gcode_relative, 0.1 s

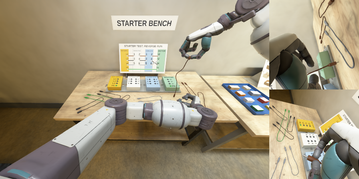R 657 -300 411, -6 4 -100, 59 81 0, 0, tips 24 45 132, 28 70 135, 9 56 78. L 634 -349 111, 79 45 -42, -52 86 -5, 11, tips 24 -36 133, 26 -80 135, 8 -54 93. Base. Head 0 43. Camera 180 0 623, 73 0 -68, 0 -100 0

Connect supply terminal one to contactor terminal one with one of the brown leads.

T1 G91 G1 X0.0 Y0.0 Z0.0 A0.0 B0.0 C0.0 S0.5
T2 G91 G1 X-0.8 Y-1.9 Z-1.2 A0.0 B0.0 C0.0 S10.8
